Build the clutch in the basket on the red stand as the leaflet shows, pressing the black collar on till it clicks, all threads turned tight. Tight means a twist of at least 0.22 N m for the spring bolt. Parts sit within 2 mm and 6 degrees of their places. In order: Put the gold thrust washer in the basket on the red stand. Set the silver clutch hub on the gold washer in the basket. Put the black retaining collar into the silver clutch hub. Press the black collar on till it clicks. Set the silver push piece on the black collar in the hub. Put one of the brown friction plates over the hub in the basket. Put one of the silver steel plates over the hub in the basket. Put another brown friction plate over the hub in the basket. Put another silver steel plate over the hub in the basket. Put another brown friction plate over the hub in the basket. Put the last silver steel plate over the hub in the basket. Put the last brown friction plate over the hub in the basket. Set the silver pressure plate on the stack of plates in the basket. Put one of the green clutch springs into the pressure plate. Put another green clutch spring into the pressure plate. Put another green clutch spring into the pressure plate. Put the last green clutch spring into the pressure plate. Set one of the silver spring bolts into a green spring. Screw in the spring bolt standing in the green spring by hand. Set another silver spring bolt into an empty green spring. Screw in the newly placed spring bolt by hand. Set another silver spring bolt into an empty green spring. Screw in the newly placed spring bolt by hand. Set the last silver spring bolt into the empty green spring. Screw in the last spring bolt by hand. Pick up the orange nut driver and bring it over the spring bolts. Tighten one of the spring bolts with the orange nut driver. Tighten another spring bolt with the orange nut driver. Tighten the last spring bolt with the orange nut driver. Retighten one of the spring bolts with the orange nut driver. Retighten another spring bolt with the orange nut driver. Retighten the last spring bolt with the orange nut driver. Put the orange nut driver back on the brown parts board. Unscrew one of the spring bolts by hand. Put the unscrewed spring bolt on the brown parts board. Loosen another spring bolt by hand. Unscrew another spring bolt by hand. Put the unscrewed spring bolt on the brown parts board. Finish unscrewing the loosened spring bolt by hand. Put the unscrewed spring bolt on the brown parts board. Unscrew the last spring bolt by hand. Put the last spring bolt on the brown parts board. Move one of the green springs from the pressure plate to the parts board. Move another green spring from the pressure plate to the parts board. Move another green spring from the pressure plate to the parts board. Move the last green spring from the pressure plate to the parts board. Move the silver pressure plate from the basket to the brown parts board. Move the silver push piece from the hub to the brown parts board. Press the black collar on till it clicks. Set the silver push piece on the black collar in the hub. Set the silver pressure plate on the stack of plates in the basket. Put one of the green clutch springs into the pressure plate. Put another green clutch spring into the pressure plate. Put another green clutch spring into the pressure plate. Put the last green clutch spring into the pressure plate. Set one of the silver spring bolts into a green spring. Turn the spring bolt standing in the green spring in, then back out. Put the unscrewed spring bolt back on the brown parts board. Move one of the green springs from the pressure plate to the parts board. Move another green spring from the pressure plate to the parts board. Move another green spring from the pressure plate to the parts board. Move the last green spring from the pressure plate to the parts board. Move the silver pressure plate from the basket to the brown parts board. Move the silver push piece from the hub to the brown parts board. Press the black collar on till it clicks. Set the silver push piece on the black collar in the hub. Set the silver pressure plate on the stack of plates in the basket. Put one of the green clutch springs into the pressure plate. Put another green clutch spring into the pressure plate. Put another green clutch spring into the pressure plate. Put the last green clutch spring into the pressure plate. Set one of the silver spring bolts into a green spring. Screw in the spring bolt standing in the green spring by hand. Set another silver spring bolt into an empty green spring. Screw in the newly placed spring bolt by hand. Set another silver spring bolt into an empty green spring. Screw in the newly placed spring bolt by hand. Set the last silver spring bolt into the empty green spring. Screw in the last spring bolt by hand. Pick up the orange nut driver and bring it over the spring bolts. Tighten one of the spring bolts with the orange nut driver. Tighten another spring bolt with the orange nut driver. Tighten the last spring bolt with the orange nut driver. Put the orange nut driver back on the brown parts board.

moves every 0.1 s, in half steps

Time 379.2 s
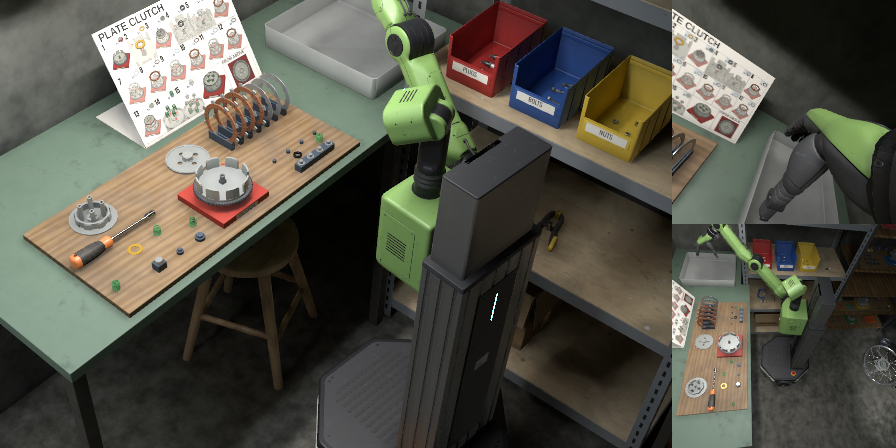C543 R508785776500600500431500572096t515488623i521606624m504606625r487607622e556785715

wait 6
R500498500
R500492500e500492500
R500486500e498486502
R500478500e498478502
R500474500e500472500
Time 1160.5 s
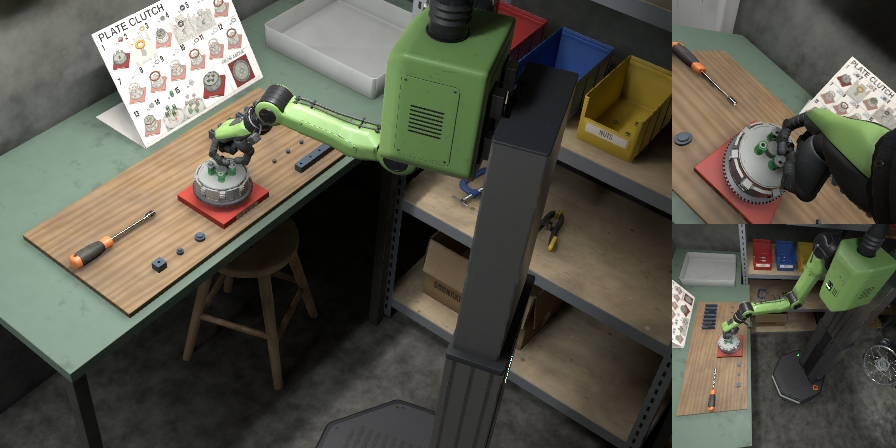C543 R456833659500600500412500548000t510538606i526552608m506545570r490542562e547789622

Rt506506498
Rt506505498
Ri496494496
Rt506505497
Rt507505497i496494496
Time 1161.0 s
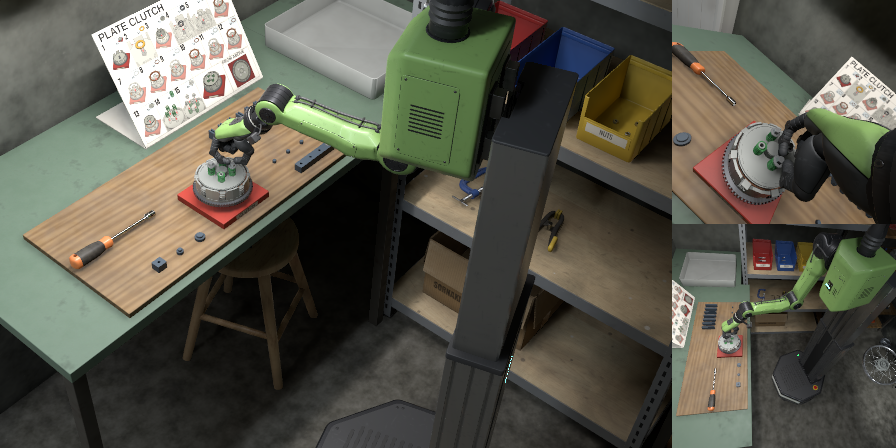C543 R456833659500600500412500548000t512537607i524553608m506545570r490542562e547789622

Ri496494496
Rt507506496
Rt507506496
Ri500495497
Rt504497500i499503501
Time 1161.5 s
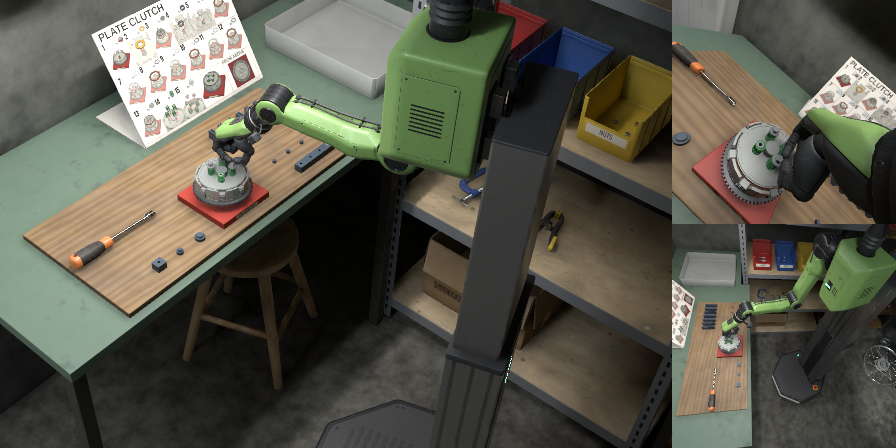C543 R457833659500600500412499548000t514537606i519552607m506545570r490542562e547789622

Rt505496500i499506501
Rt505496500i499507501
Rt501498500i501505501
Rt495499500i505502501
Rt491501500i508499500
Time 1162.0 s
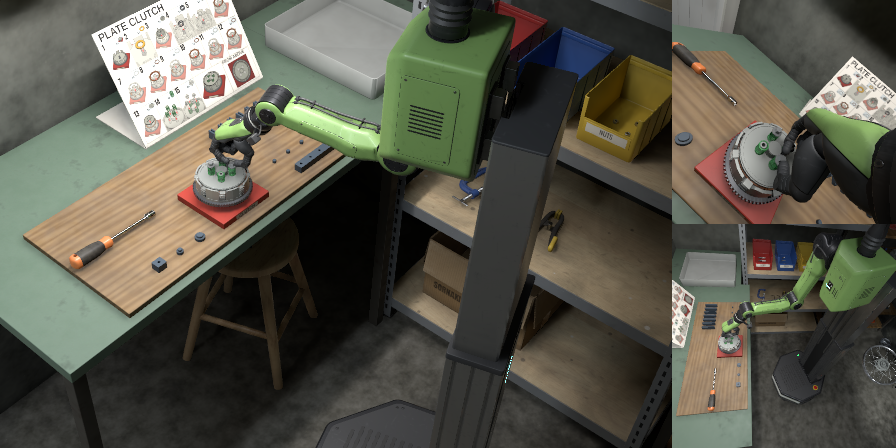C543 R457833658500600500412500548005t515532606i522559609m506545570r490542562e547789622

Rt490502500i507497500
Rt495503500i503496500
Rt501506499i499493499
Rt506508498i496491497
Rt506508497i495491496
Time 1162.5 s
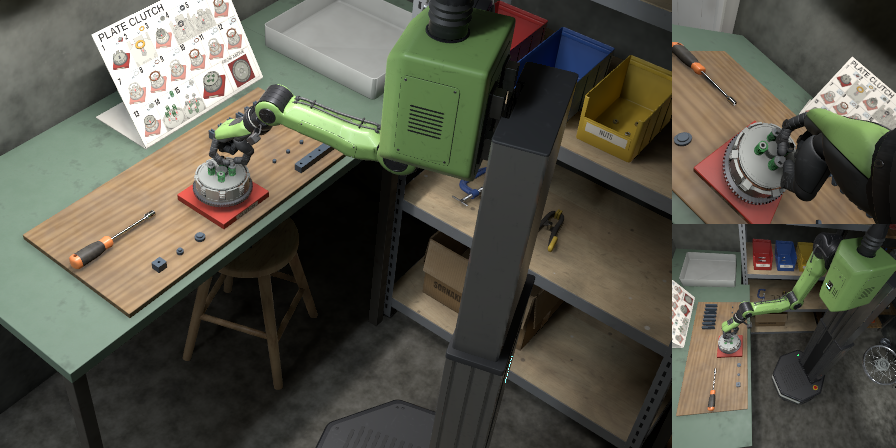C543 R456833659500600500412500548000t510538606i526552608m506545570r490542562e547789622

Rt506505498i496494496
hold
Ri495494496
Rt507505497
hold
Rt507505496i499494496
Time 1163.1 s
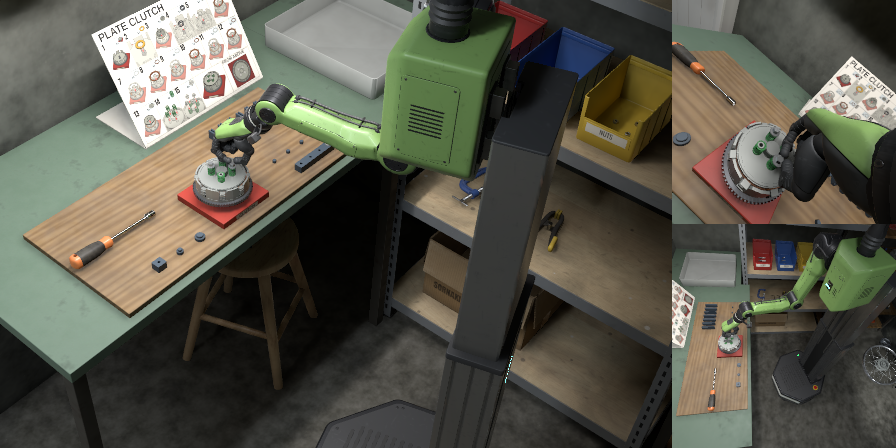C543 R457833659500600500412500548000t513537606i521553609m506545570r490542562e547789622

hold
Rt506506497i499495497
hold
Rt505503498i500498498
Rt505498499i500504500
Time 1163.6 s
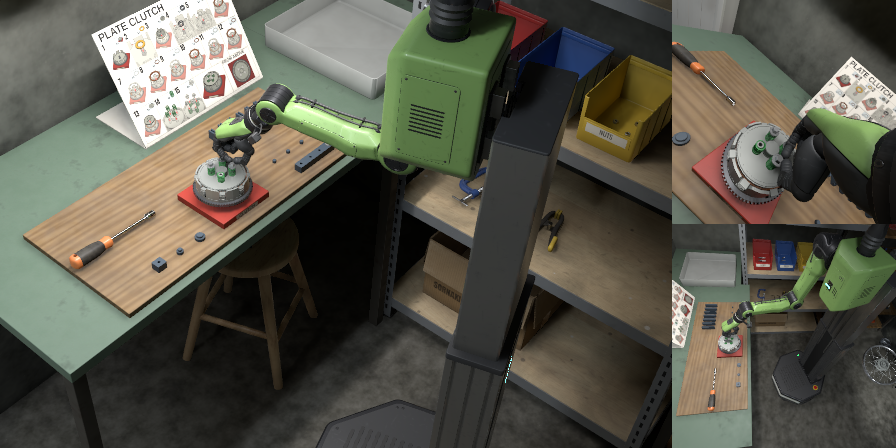C543 R457833659499600500412499548000t514537606i519552607m506545570r490542562e547789622

Rt505495500i499508501
hold
hold
Rt500499500
Rt499500500i501501500
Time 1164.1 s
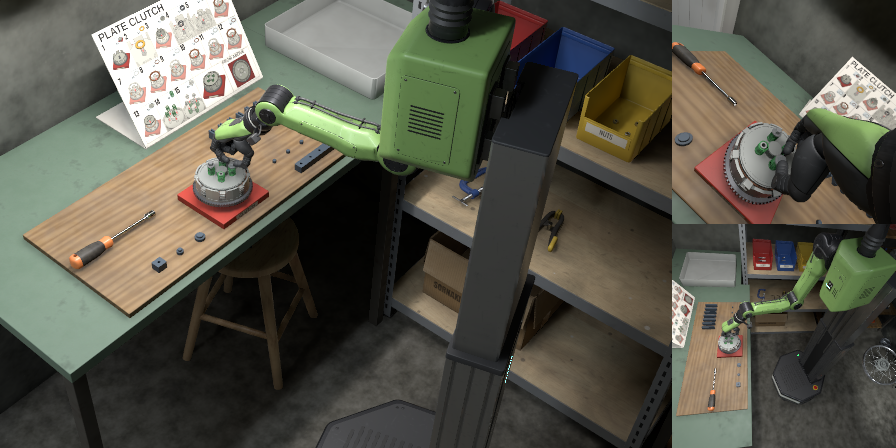C543 R456833658500600500412500548005t519532606i518559608m506545570r490542562e547789622

Rt500501500i500501500
Rt499500500m500500502r500499502
Ri499503500m500499504r500499504
Rm500499504r500499504
Rt499505500i500495500
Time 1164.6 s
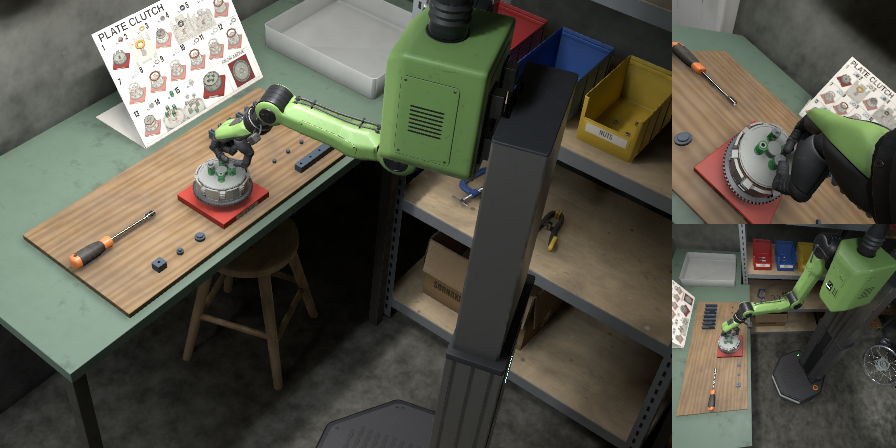C543 R457833659500600500412500548006t518532606i518562608m506544574r490540566e547789622

Rt500505500i500495500
Rt500501500i500495500
Rt500498500i501495500
Ri501495500
Rt500499500i500499499
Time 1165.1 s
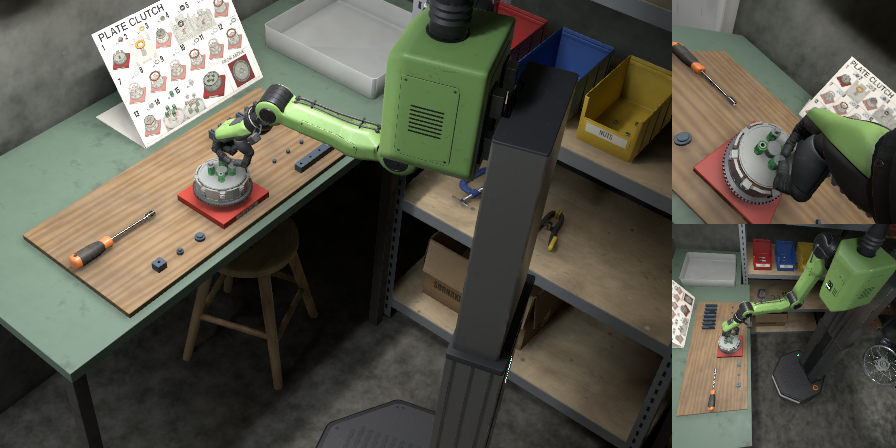C543 R456833659500600500412500548002t517532606i519554609m506544574r490540566e547789622

Rt500503499i500499498m500500499r500500499
Rt501505498i500498498m500500497r500500497
hold
Rt501504498i501497499m500500497r500500497
Ri501496498m500500497r500500497
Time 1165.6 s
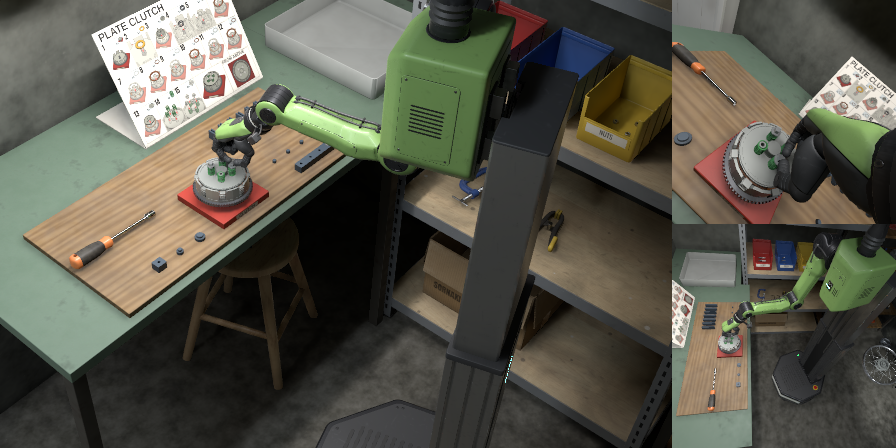C543 R457833659500600500412500548000t518534606i519554608m506544570r490540563e547789622

Rt501505498m500500497
Ri500495498m500500497r500500497
Rt501506497i501494497m500500497
Rm500500497r500501497
hold
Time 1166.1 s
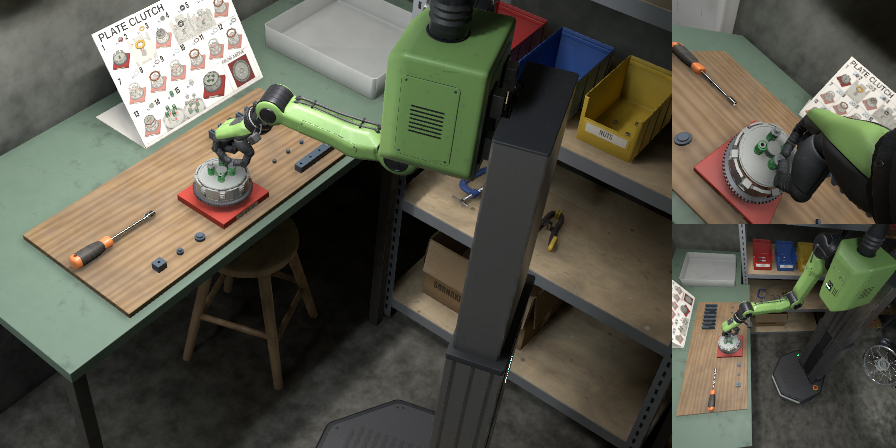C543 R457833659500600500412500548000t518534606i519554608m506544566r490541558e547789622

Rm500500497r500501498
hold
Rt500506497m500501498r500501498
hold
hold
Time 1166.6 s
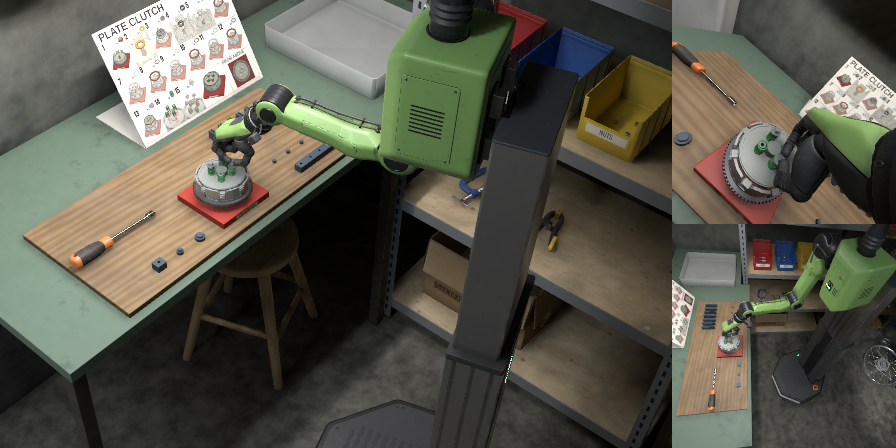C543 R457833659500600500412500548000t518534606i519554608m506545563r490542556e547789622

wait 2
Rt501504498i501498498m500500501r500500501
Rt500498500i500504500m500500502r500499502
Rt499498500i501505500m500500503r500499503
Rt497498500i503503501
Rt494500500i506500500m500500502r500500502
Rt493501500i507497500m500500502
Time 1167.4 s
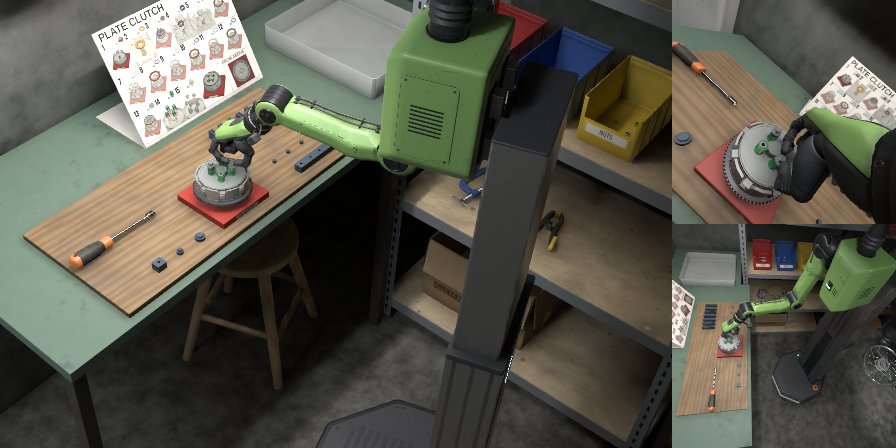C543 R457833659500600500412500548004t514533606i523558608m506545566r490541559e547789622

Rt494502500i504497500r500500502
Rt499504499i500495499m500500502
Rt504507498i496492497
Rt506509498i495491497
Rt506506499i496493497
